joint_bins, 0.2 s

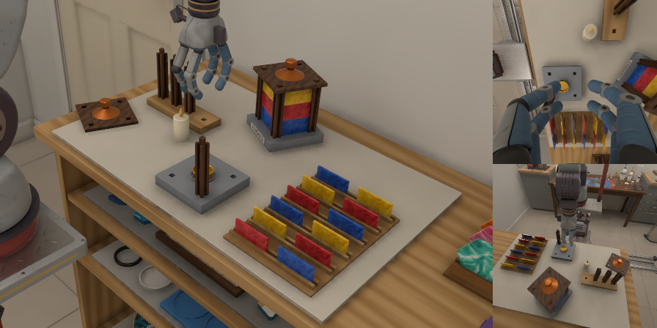R joints -4 26 113 0 42 5, 703 39 1071, -1 0 -100, 100 0 -1, 40, tips 18 -28 147, 18 28 146, -18 28 147, -18 -28 147. Torso joints 534. Camera -44 -733 1624, 62 54 -57, 68 -73 5

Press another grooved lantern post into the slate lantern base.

115 141 105 128 138 141 81 128 128 128 128 128 128 128 128 128 128 128 128 128
